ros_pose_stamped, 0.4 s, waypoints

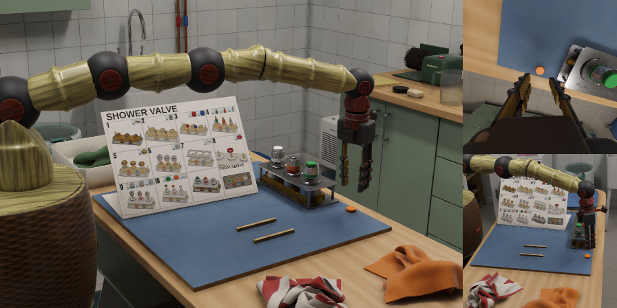R 901 -138 103, 6 4 -100, -44 90 1, 43. Base. Camera -147 -1507 755, 42 85 -32, 90 -44 1
pose: {position: {x: 0.9006, y: -0.1377, z: 0.1027}, orientation: {x: -0.223, y: 0.974, z: 0.011, w: 0.035}}
gripper: {position: 0.0433}
base: {forward: 0.0000, left: 0.0000, turn_left: 0.000}

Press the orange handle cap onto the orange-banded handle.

pose: {position: {x: 0.9015, y: -0.1384, z: 0.0804}, orientation: {x: -0.182, y: 0.982, z: 0.006, w: 0.043}}
